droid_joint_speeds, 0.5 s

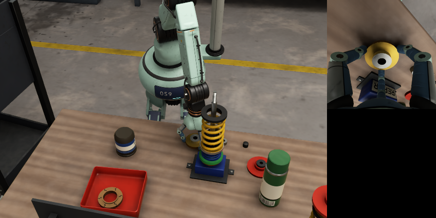R joints -18 28 123 -11 19 -60, 351 126 18, 0 0 -100, 3 100 0, 74, tips 0 -44 146, 40 23 147, -38 22 146. Torso joints 166. Base. Camera 1410 129 1097, -75 -9 -65, -8 100 -4

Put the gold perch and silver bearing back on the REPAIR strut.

[-0.02, -0.23, 0.02, 0.08, 0.21, -0.07, 0.59, 0.000, 0.000, 0.000, 0.000, 0.000, 0.000, 0.000, 0.000, 0.000, 0.000, 0.000, 0.000, 0.000]
